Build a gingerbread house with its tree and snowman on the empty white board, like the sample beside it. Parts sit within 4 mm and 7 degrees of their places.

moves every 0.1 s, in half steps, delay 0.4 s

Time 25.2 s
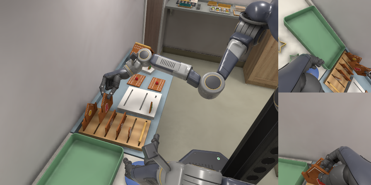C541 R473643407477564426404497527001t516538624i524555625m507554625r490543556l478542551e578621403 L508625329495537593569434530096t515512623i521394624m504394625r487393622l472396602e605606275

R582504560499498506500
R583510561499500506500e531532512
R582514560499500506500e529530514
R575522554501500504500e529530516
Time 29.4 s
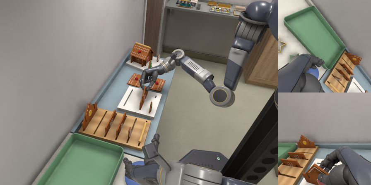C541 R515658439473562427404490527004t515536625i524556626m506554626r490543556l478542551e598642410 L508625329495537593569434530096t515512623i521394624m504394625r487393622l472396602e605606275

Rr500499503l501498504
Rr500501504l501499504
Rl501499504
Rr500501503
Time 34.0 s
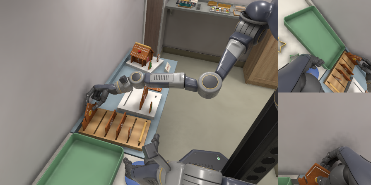C541 R454658404450563440415478548018t515530625i524564625m506564625r490540566l479539560e577623405 L508625329495537593569434530096t515512623i521394624m504394625r487393622l472396602e605606275

Rt500503499i500498499m500499499
Rt500507497i499497498m500498498
Rt501512495i498496498m500496497r500500497l501501498
Rt501514495i498494498m500494497
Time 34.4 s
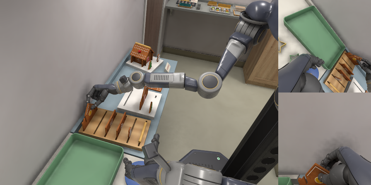C541 R454658404450563440415478548005t516538625i524557626m506558626r490540566l479539560e577623405 L508625329495537593569434530096t515512623i521394624m504394625r487393622l472396602e605606275

Rr500500497l501500497
R502492503t501512496i499493498r500500497l500500497
R502486503r500500497
R503476500r500500497l500500498
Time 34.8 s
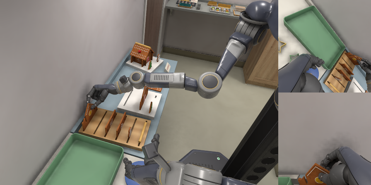C541 R454658404450563440415478548003t515539624i524557625m506557625r490540565l479539559e577623405 L508625329495537593569434530096t515512623i521394624m504394625r487393622l472396602e605606275

R503466500r500500497l500501498
R503466500
R502472503r500501498l500501498
R502482503
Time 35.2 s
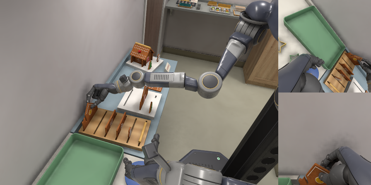C541 R454657404450563440415478548002t515539624i524556626m506557625r490540561l479539555e577622405 L508625329495537593569434530096t515512623i521394624m504394625r487393622l472396602e605606275

Re497490495
R503496500t502513496r499501499l500501499
R503496500501500502500
hold
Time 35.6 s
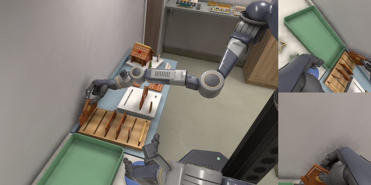C541 R454650404450563440415478548002t515539624i524556626m506556625r490541558l479540553e577619403 L508625329495537593569434530096t515512623i521394624m504394625r487393622l472396602e605606275

Rr500501499l500500499
R505496507
R510488510498500501500
R525484521496498501500
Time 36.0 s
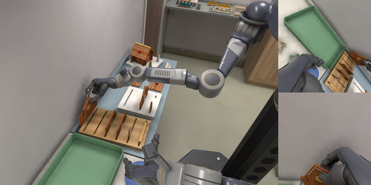C541 R454649404450563440415478548002t515539625i524556626m506556625r490542557l478541552e576618402 L508625329495537593568434530096t515512623i521394624m504394625r487393622l472396602e605606275

R542482539
R559484556497498502500
R570490563496496501500e530532501
R573494568496496501500e526532506
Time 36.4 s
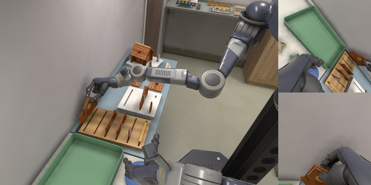C541 R454648405450562440415478548002t515539625i524556626m506556625r490542556l478542551e577618401 L508625329495537593569434530096t515512623i521394624m504394625r487393622l472396602e605606275

R573498571496496501500e525534511
R574502570496496501500e523536518
R575504572496496501500e521536522
R574508570497496502500e517534524
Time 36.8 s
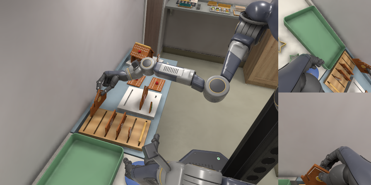C541 R466645415450561438414478547002t515539625i524556626m506556625r490542556l478541551e583624401 L508625329495537593569434530096t515512623i521394624m504394625r487393622l472396602e605606275

R572512567497496502500m500496499r500501500
R563516558496496501500
R549524548496496501500
R532528531496498501500
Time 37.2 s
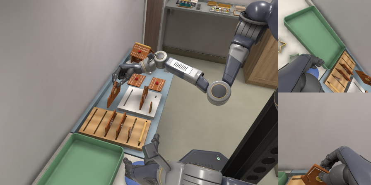C541 R483645430451558435414479546002t515539625i524556626m506556625r490542556l478541551e589632404 L508625329495537593569434530096t515512623i521394624m504394625r487393622l472396602e605606275

R514526517
R505518504
R501508502
hold
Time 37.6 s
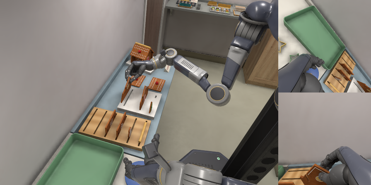C541 R496649443452556432413479544002t515539625i524556626m507557625r490543556l478541551e593639410 L508625329495537593569434530096t515512623i521394624m504394625r487393622l472396602e605606275

hold
hold
R503500500500500497500t503513496m499495498
R503502500501500494500
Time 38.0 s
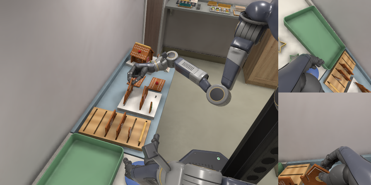C541 R498653444453555431413480544002t515539625i524556626m507557625r490543556l478541551e594641411 L508625329495537593569434530096t515512623i521394624m504394625r487393622l472396602e605606275

R502504503501500494500
R501506504499500496500
R496510505498500494500
R495510506497500490500
R493510505501500487500
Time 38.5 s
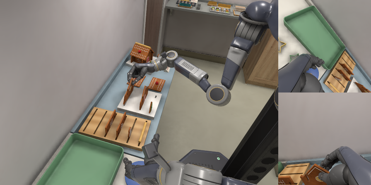C541 R498654444454557432412481544002t516539625i524556626m506556625r490543556l478541551e594641411 L508625329495537593569434530096t515512623i521394624m504394625r487393622l472396602e605606275

R494514502503500490500
R494516499504500492500
R497516495505500494500t498511496i498492497
hold
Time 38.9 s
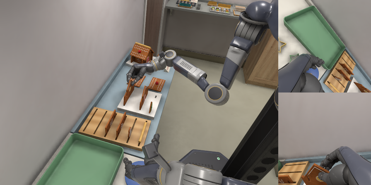C541 R497655445457558431411486544002t516540625i524556626m506557625r490543556l478541551e592640412 L508625329495537593569434530096t515512623i521394624m504394625r487393622l472396602e605606275

hold
Rt496509496
hold
hold
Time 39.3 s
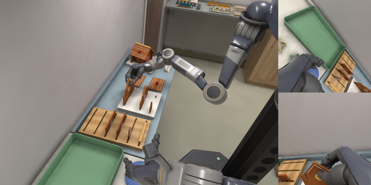C541 R495656445460562433411490544001t519542624i524558626m506557626r490543556l478541551e590639412 L508625329495537593569434530096t515512623i521394624m504394625r487393622l472396602e605606275

R505506497501498502500e504498495
R507502495500498507500t495509497
R509502496499496513500
R513502498500496517500
R513498498500498517500
R512498499499498516500
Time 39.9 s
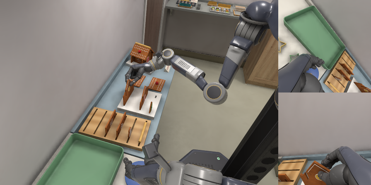C541 R496656445459562433411489544001t519541624i524558626m506557626r490543556l478541551e590639412 L508625329495537593569434530096t515512623i521394624m504394625r487393622l472396602e605606275

hold
hold
R501498502
hold
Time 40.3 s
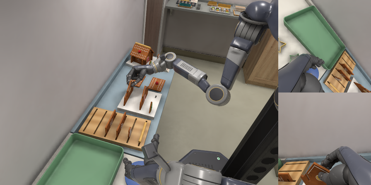C541 R497657444454558432412479542002t517540624i523557626m506557626r490543556l478541551e595642412 L508625329495537593568434530096t515512623i521394624m504394625r487393622l472396602e605606275

hold
R502492503498500501500
R501488504496500501500
R501490504492498499500t497511496i499494498
R502494506490498500500
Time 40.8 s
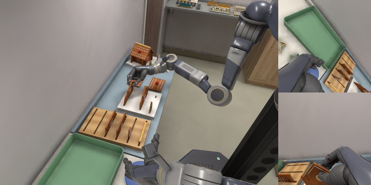C541 R498656444453556432412476541002t516540624i523557626m506557626r490543556l478541551e596642412 L508625329495537593568434530096t515512623i521394624m504394625r487393622l472396602e605606275

hold
R502498503497500500500
hold
hold
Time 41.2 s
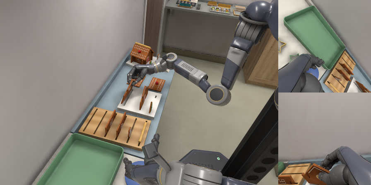C541 R498655444453553429412478542002t516540625i523556625m506557626r490543556l478541551e595642413 L508625329495537593569434530096t515512623i521394624m504394625r487393622l472396602e605606275

R500500500499498496500
R500500500499496491500
R501500502498496487500
R500500503497494485500
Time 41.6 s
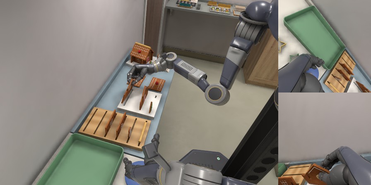C541 R498654444454551428412479542002t515540625i523556626m506557626r490543556l478541551e594642413 L508625329495537593569434530096t515512623i521394624m504394625r487393622l472396602e605606275

R500502503497496490500
R502506503498498494500
R501508504498500494500
R496508505499500491500
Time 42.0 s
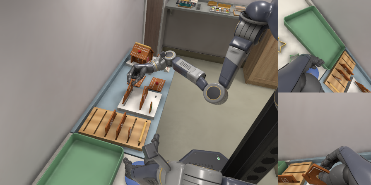C541 R497655444459554426410485540002t515540625i523556626m506557626r490543556l478541551e592641414 L508625329495537593569434530096t515512623i521394624m504394625r487393622l472396602e605606275

R493510505499500488500
R492512503501500487500
R494510499504500492500
R495508496505500494500
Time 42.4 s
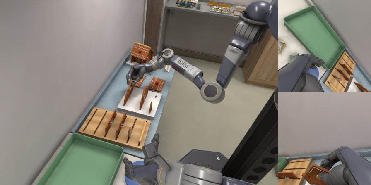C541 R497656445464555425408492539002t515540625i523556626m506557626r490543556l478541551e589641416 L508625329495537593569434530096t515512623i521394624m504394625r487393622l472396602e605606275

hold
R503500500
hold
hold
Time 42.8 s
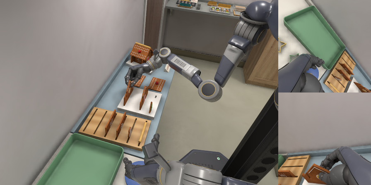C541 R496659445468558425408499539002t515540625i523556626m506557626r490543556l478541551e586640417 L508625329495537593569434530096t515512623i521394624m504394625r487393622l472396602e605606275

Rt498508497i500496498m500496498
Rt499503499i500499499m500498499
Rt500499500i500501500m500501500
R501500502t500498500i499502500m500502500
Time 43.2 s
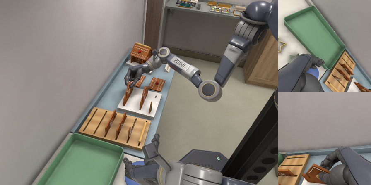C541 R495659444469560426408501539002t515540625i523556626m506557626r490543556l478541551e586639416 L508625329495537593569434530096t515512623i521394624m504394625r487393622l472396602e605606275

Rt500497500i500503500m500503500
Rt500496500i500504500m500504500
Rt500494500i500504500m500504500r500498503l501499504
Rt500496500m500501500r500499503l500499503
Ri500501500r500498506l501498506
Rr500499504l500499503
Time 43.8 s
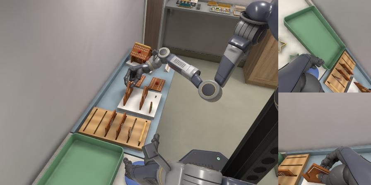C541 R495659444470560426408501538008t515537625i523559625m506560626r490543556l478541551e586640416 L508625329495537593569434530096t515512623i521394624m504394625r487393622l472396602e605606275

Rl500500503
Rr500500502l500500502
Rr500500502l501499502
Rr500500502l501500501
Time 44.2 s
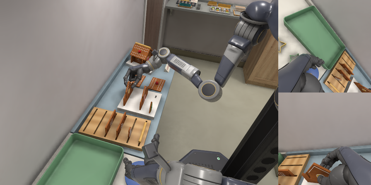C541 R495659444470560426408501539015t515532625i523562625m506562626r490541561l478539556e586640416 L508625329495537593569434530096t515512623i521394624m504394625r487393622l472396602e605606275

Rr500500502l501500501
hold
Rr500499501l500500501
hold
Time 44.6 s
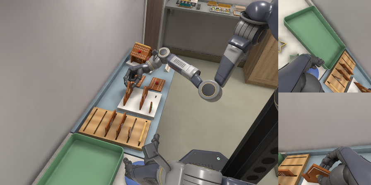C541 R495659444470560426408501539015t515532625i523562625m506562626r490541564l479539559e586640416 L508625329495537593569434530096t515512623i521394624m504394625r487393622l472396602e605606275

hold
hold
hold
hold
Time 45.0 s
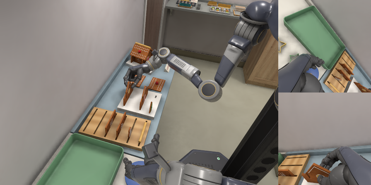C541 R495659444469560426408501539015t515532625i523562625m506562626r490540566l479539559e586640416 L508625329495537593569434530096t515512623i521394624m504394625r487393622l472396602e605606275

hold
hold
R503486500t500498500i500502500m500502500
R503470500e490488493
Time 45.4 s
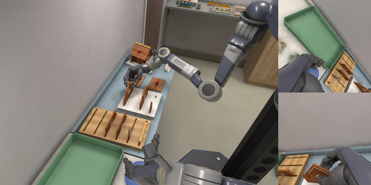C541 R495659444470560426408501539015t515532625i523562625m506562626r490540566l479539560e586640416 L508625329495537593569434530096t515512623i521394624m504394625r487393622l472396602e605606275

R501454502e481484491
R500446500503500500500t500499500e480484492
R500452490512498496500
R499462478521498492500
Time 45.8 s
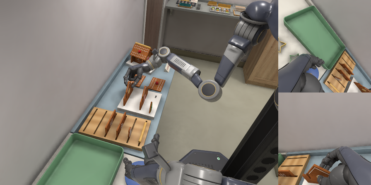C541 R495657444469560426408501539017t515531625i523563625m506563626r490540566l479539560e586639416 L508625329495537593569434530096t515512623i521394624m504394625r487393622l472396602e605606275

R497476465529498489500
R494484453533496488500
R494492443535496490500
R492498437535496490500
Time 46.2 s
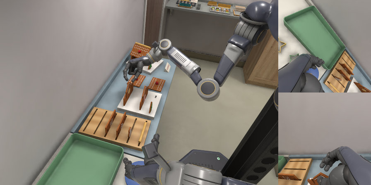C541 R495647443471565430408500538019t515530625i523564625m506564626r490540566l479539560e583636414 L508625329495537593568434530096t515512623i521394624m504394625r487393622l472396602e605607275

R491504433535496487500e519488472
R492508430535496487500
R492512427535496490500
R492514427535498490500
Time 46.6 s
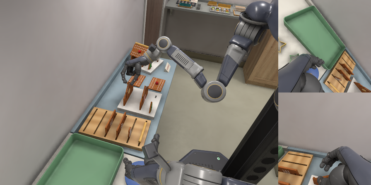C541 R494645432479583448407499536019t515530625i523564625m506564626r490540566l479539560e586635410 L508625329495537593569434530096t515512623i521394624m504394625r487393622l472396602e605607275

R492516427535498487500
R491520428535496487500
R492522430535496487500
R491524433535496490500
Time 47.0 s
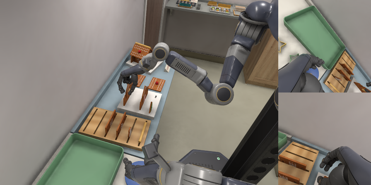C541 R491648417488595472405498532019t515530625i523564625m506564626r490540566l479539560e590633405 L508625329495537593569434530096t515512623i521394624m504394625r487393622l472396602e605606275

R492524437535496490500
R493526441533496488500
R495526452532498490500
R499524464527498490500
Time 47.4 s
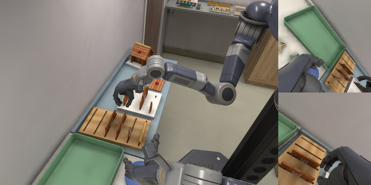C541 R489653401499600499404499529019t515530625i523564625m506564626r490540566l479539560e589629401 L508625329495537593568434530096t515512623i521394624m504394625r487393622l472396602e605606275

R501518480520496493500
R501512492512498496500
hold
hold
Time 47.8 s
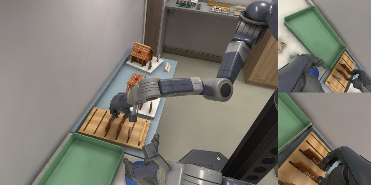C541 R488658390507597525404500527019t515530625i523564625m506564626r490540566l479539560e583623400 L508625329495537593568434530096t515512623i521394624m504394625r487393622l472396602e605606275

R502498503500500500500
hold
hold
R503506505
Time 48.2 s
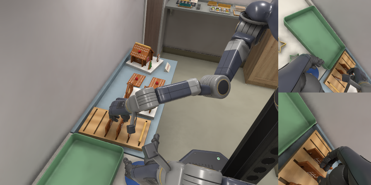C541 R488661388509594532403500526019t515530625i523564625m506564626r490540566l479539560e580619400 L508625329495537593569434530096t515512623i521394624m504394625r487393622l472396602e605606275

R503514508
R504520509
R505522511500498500500
R505522511
R504516509e504504499
R505508507
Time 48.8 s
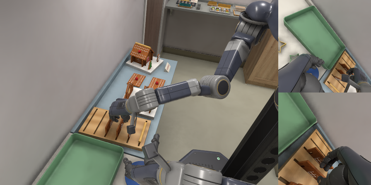C541 R488662389509594533403500526019t515530625i523564625m506564626r490540566l479539560e580620400 L508625329495537593569434530096t515512623i521394624m504394625r487393622l472396602e605606275

hold
hold
hold
Rt500506500i500495500m500494500
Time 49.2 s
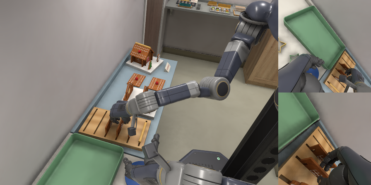C541 R488667391509594533403500525019t515530625i523564625m506564626r490540566l479539560e581622401 L508625329495537593569434530096t515512623i521394624m504394625r487393622l472396602e605606275

hold
Rt500506500i500495500m500494500
Rt500505500i500495500m500494500
Rt500505500i500495500m500494500
Ri500495500m500496500
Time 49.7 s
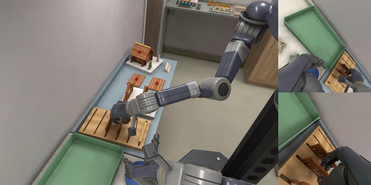C541 R488667391509594533403500525013t515533625i523561625m506561626r490540566l479539560e582623401 L508625329495537593569434530096t515512623i521394624m504394625r487393622l472396602e605606275

Rt500500499i500494500m500500499
Rt500507498i500498499m500496498
Rt501512496i499497498m500494497r500501498l500500498
Rt501516495i498496497m500493497r500500497l501500497
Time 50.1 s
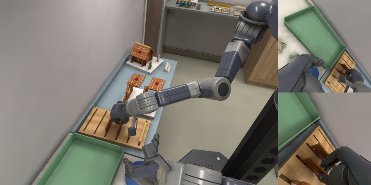C541 R488667391509594533403500525003t515537625i524556626m506555627r490540566l479539560e581623401 L508625329495537593569434530096t515512623i521394624m504394625r487393622l472396602e605606275

R503494500i498495498r500500497
R501488502i499494498r500500497l501501497
R501478502r500500497
R502470503r500500497l500500498
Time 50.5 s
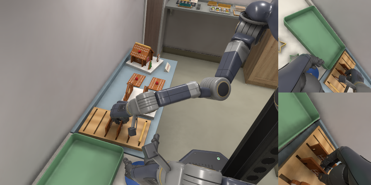C541 R488667391509594533403500525002t515538625i524555626m507554626r490540565l479539559e581622401 L508625329495537593569434530096t515512623i521394624m504394625r487393622l472396602e605606275

R504468502r500500497l500500498
R503474500
R501484502r500501498l500501498
R502492503
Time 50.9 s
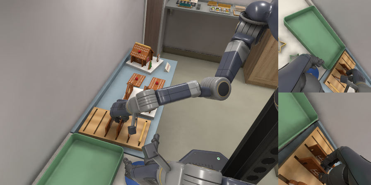C541 R488664391509594533403500525001t515538625i524555626m507554626r490540561l479540555e581622401 L508625329495537593569434530096t515512623i521394624m504394625r487393622l472396602e605606275

hold
Rr499501498l500501499
hold
R501496502501498502500
